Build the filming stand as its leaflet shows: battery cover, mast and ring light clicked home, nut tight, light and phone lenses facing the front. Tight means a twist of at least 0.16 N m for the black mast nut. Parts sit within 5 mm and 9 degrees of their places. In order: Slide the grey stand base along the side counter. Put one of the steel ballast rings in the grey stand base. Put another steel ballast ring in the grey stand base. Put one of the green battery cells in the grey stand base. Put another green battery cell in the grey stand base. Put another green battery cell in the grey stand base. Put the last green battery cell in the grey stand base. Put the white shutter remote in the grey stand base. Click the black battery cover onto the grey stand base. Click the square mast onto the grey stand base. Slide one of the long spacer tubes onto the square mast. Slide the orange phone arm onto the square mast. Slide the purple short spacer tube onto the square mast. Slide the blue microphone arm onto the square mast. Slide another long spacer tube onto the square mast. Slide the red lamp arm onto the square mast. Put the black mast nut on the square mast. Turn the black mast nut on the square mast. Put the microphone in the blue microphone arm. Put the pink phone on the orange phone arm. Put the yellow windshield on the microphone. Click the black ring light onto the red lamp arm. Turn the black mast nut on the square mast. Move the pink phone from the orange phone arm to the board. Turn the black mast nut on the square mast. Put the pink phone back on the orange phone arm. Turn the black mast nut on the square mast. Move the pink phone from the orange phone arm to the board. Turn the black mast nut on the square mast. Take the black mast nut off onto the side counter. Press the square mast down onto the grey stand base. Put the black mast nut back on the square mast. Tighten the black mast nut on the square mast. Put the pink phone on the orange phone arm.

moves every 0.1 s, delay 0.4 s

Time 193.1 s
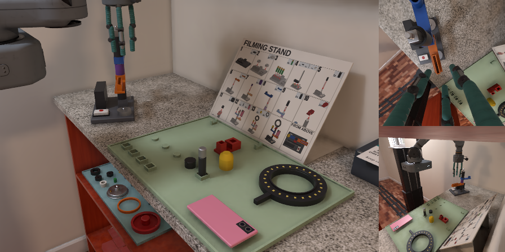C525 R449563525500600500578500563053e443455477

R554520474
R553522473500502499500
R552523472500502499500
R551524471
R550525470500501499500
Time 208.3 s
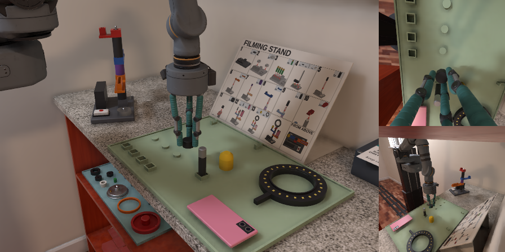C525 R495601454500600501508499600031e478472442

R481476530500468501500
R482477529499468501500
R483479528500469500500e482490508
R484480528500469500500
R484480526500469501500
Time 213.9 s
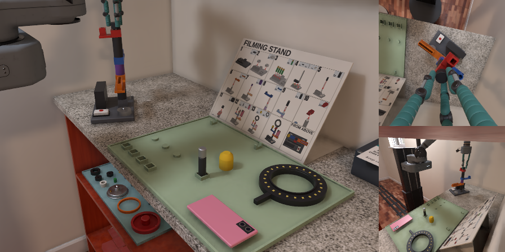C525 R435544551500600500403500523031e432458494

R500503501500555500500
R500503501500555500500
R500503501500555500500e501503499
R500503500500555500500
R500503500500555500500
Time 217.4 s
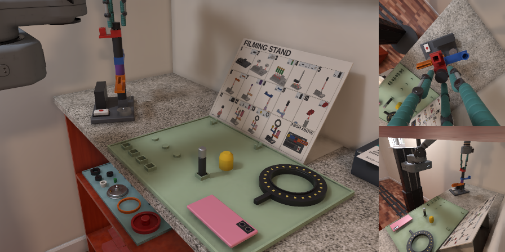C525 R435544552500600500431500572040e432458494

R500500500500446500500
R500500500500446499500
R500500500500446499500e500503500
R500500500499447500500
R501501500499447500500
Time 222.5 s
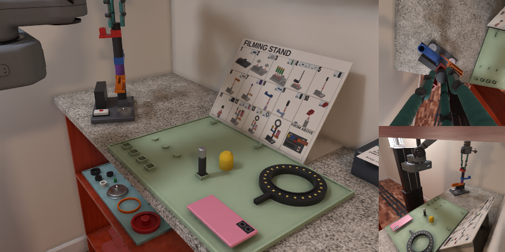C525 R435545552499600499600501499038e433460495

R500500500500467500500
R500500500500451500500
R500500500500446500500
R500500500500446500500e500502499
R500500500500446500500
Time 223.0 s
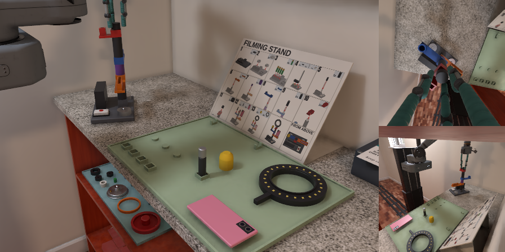C525 R435545552499600500599501512040e433460495

R500500500500446500500
R500500500500447500500
R500500500500446500500
R500500500500446500500
R500500500500446500500
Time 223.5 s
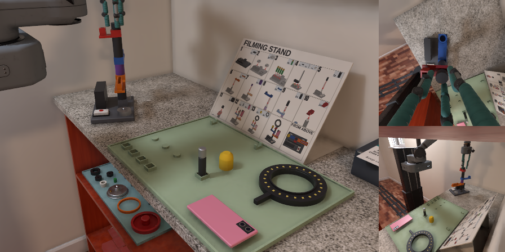C525 R435545552500600499534501594040e433459495

R500500500500447500500
R500500500500446500500
R500500500500446500500
R500500500500447500500
R500500500500446500500
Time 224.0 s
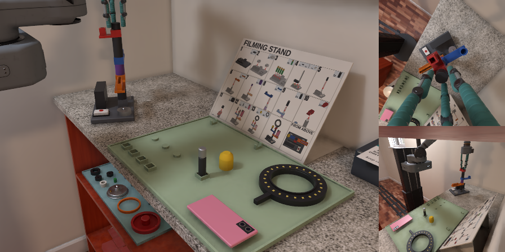C525 R435545552500600500438500579040e432458494

R500500500500446500500
R500500500499446500500e501503500
R500500500499446499500
R500500500500446500500
R500500500500447500500
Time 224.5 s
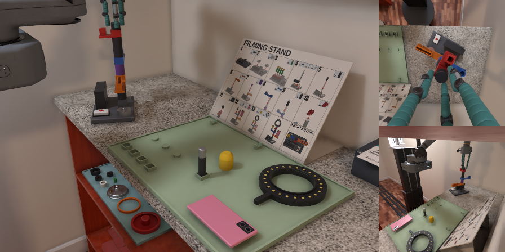C525 R435545552500600501400500499040e432457494

R500500500500447500500
R500500500500446500500
R500500500500446500500
R500500500500458500500
R501500500500480500500
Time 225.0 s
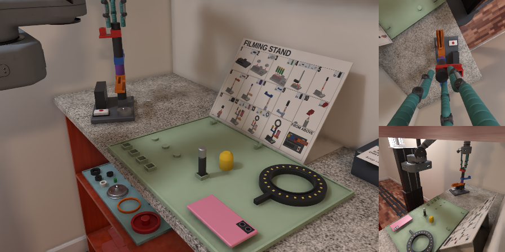C525 R435545552499600500447500415040e432457494

R501500500500495499486
hold
hold
hold
hold
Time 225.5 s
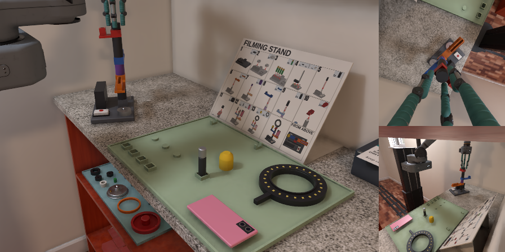C525 R435545552499600500514501401040e432457494

hold
R499500500500512500500
R499500500500534500500
R499500500500549501500
R499500500500553501500e502504499
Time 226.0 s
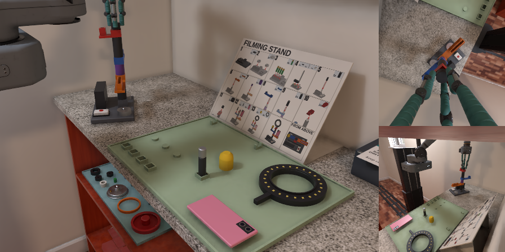C525 R435545552500600500513500401031e432457494

R499500500500554500500
R499500500500554500500
R499500501500554501500
R499500501500554501500
R499500501500554500500
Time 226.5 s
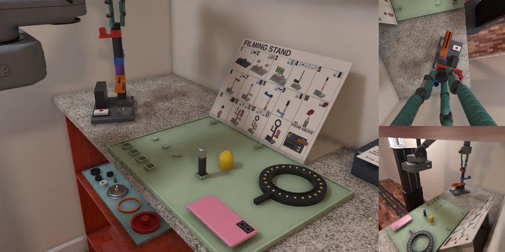C525 R435545551500600500444500417031e432458494

R499500501500554500500
R499500501501554500500
R499500501501554500500
R500500501501553500500e502505499
R500500501500553500500
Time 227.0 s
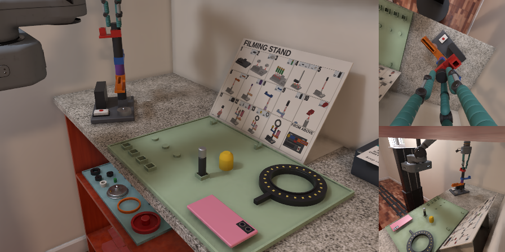C525 R435545551500600500400500504031e432458495

R500500501501554500500
R500501501501554500500
R500501501500554500500
R500501501500554500500
R500501501500554500500
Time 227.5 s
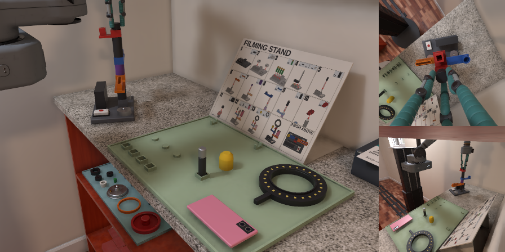C525 R435545551500600499450500587031e433459494

R500501501500554500500
R500501501500554500500
R500501501500554500500
R500501501500554500500
R500501501500554500500
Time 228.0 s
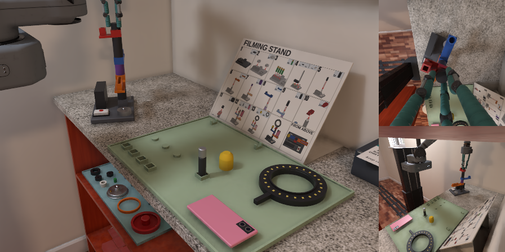C525 R435545551499600499547501588031e433460495

R500501501500542500500
R500501501500521500500
hold
hold
R500501501500499500510
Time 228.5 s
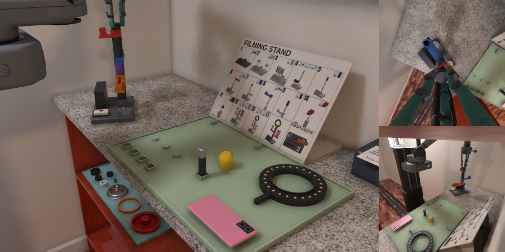C525 R435545552499600500600501503031e433460495

R500501501500500500509
R500501501500500500500
hold
hold
hold
hold
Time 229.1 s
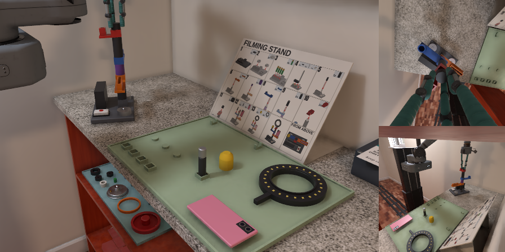C525 R435545552499600500600501498031e433460495

R500499499
R500499499500496500500
R500500500500478500500e501504499
R500500500500457500500
R501500500500448500500
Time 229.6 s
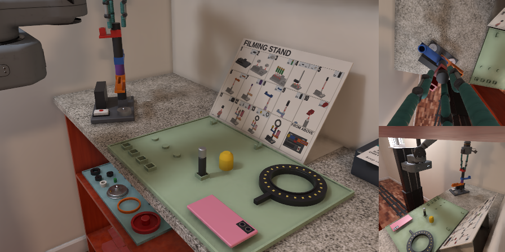C525 R435545552499600500600501499040e433460495

R500500500500446500500
R500500500500446500500
R500500500500446500500
R500500500500446500500
R500500500500447500500
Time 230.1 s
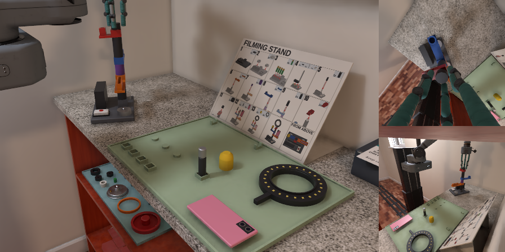C525 R435545552499600499575501566040e433460495

R500500500500447500500
R500500500500446500500
R500500500500446500500
R500500500500446500500
R500500500500446500500
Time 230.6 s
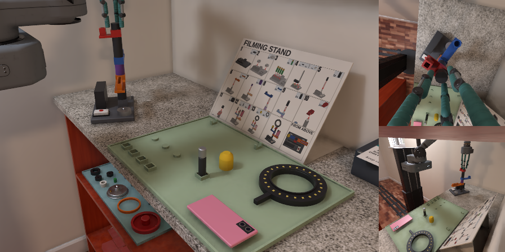C525 R435545552500600500484500599040e432459495

R500500500500446500500e501502499
R500500500500446500500
R500500499500446500500
R500500500500446500500
R500500500500446500500
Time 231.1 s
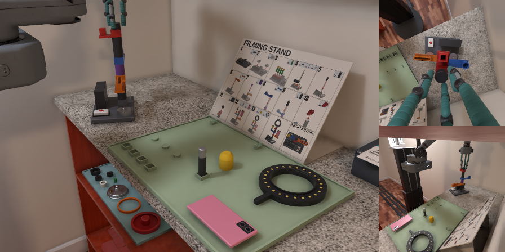C525 R435545552500600500408500539040e432458494

R500500500500447499500
R501500500500447499500
R500500500499446500500
R500500500499446500500
R500501501500446500500
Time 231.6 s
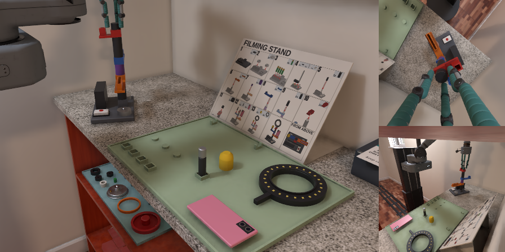C525 R435545552499600501418500443040e432457494

R500501500500450500500
R500500500500469500500
R500499500500489500486
R500500500500498499500
hold
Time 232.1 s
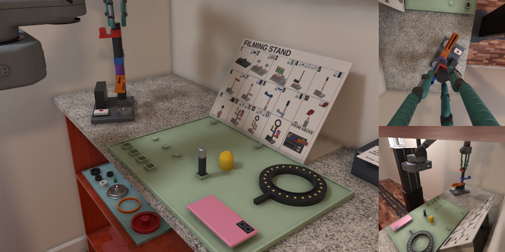C525 R435545552499600500509500400040e432457495

hold
hold
hold
R500500501500504500500
R500500501500523500500e501503499
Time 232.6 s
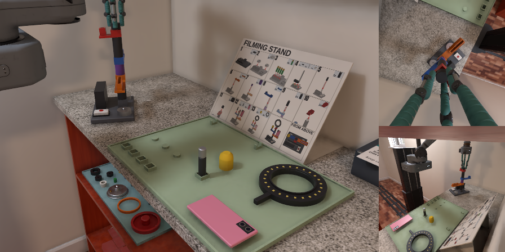C525 R435545552500600500513500401031e432457495

R500500501500543500500
R500500500500552500500
R500500501500554500500
R500500501500554500500
R500500500501554500500
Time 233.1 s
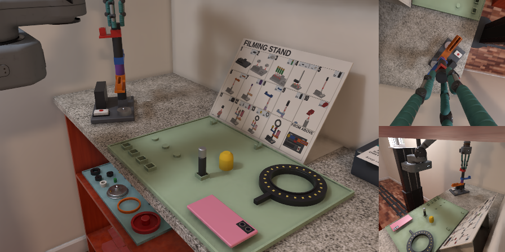C525 R435545552500600500481500402031e432458495

R500500501501554500500
R500500501500554500500e501503499
R500500501500554500500
R500500501501553501500
R499500501501554500500
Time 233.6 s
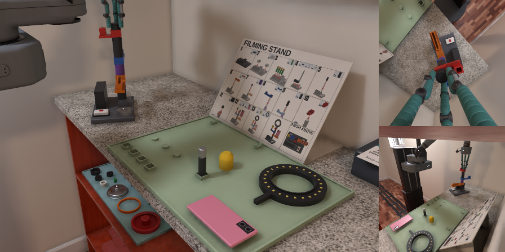C525 R435545551500600500403500474031e432457494

R499500501500554500500
R500500501500554500500
R500500501501554500500
R500500501501554500500
R500500501501554500500e501503499
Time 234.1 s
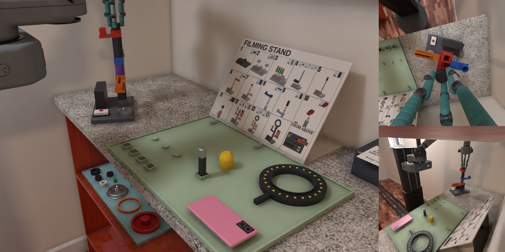C525 R435545551500600500420500560031e432458495

R500500501501554500500
R500500501501554500500
R500500501500554500500
R500500501500554500500
R500500501501554500500
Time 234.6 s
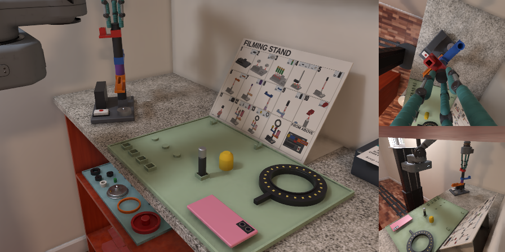C525 R435545551500600499509501600031e433459495

R500500501501554500500
R500500501500554500500e502506498
R500500501500551500500
R500501501500533500500
hold
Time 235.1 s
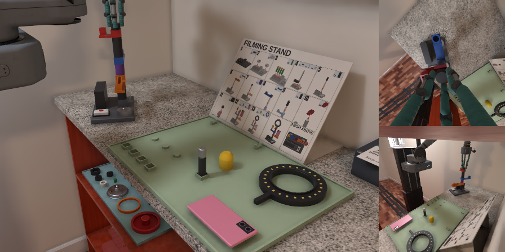C525 R435545551500600500589501546032e433459495

hold
hold
R500500501500501500510
R500500501500500500509
hold
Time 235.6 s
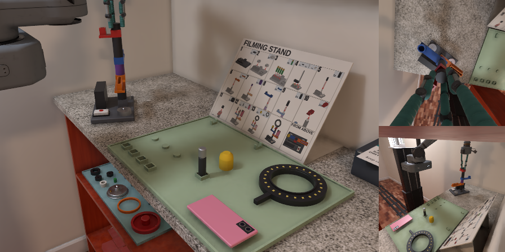C525 R435545551500600500600500499031e433461494

hold
R500493499
R500480500
R506474493500500500492
R515479477
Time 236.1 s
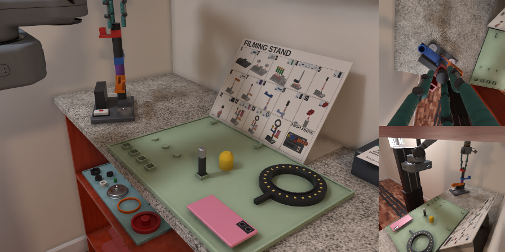C525 R435545552500600500600500499040e433461494

R524491461
R530504450
R533514447500499501500
R532518448
R531520449499499500500
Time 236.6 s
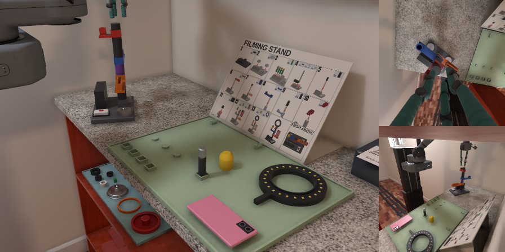C525 R440536543500600500600500499032e436454485

R531522449499499500500
R531523449499498500500
R531523449
R531524449500499500500
R531524449500499500500
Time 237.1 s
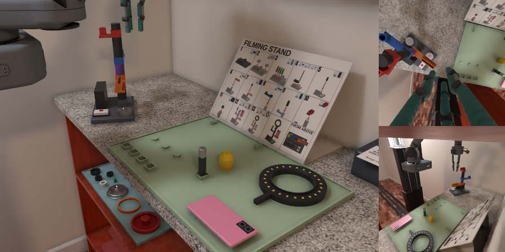C525 R458546515500600500600500501032e445449462

R531525450500498500500
R531526450
R530526450499499500500
R530527451e518511477
R530528451500499499500
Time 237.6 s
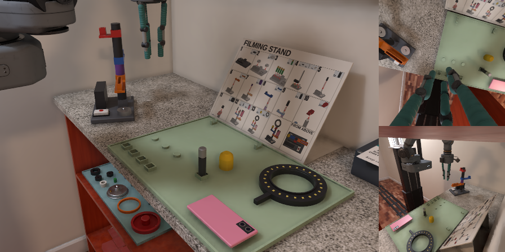C525 R475559487500600501600500504032e453449447

R530529451500498499500
R530530451
R529532452500499500500
R528533456
R525535461
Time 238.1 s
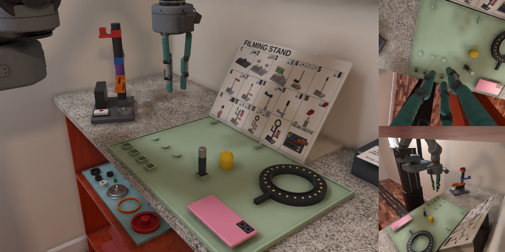C525 R491574461500600500600500506032e464455436

R518533470
R511528484
R505518494
R501507499
R500501500
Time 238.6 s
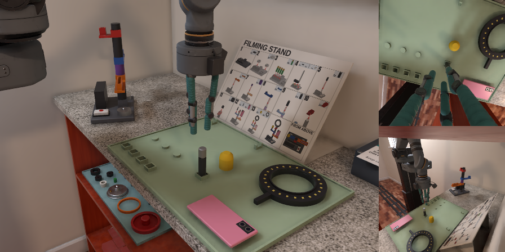C525 R504593438499600501600501507032e479468425

hold
hold
R500504501
R500510500
R500516500
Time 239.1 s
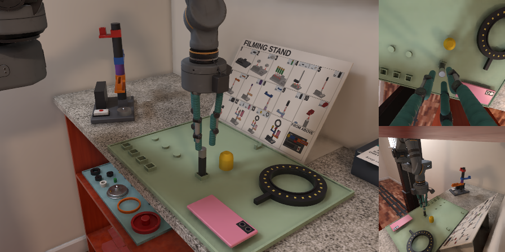C525 R506598437500600500600500507032e482472425

R500520500
R500517500
R500510500
R500504500
hold
